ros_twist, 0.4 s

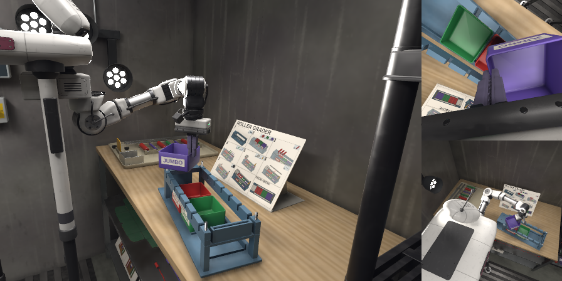R 507 -352 229, -1 0 -100, -65 76 0, 2. Base. Camera 89 -1122 516, 52 81 -27, 85 -53 4

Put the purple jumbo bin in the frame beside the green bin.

twist: {linear: {x: -0.036, y: -0.211, z: -0.021}, angular: {x: -0.01, y: -0.01, z: -0.74}}
gripper: {position: 0.000}
cmd_vel: {linear: {x: 0.000, y: 0.000}, angular: {z: 0.000}}
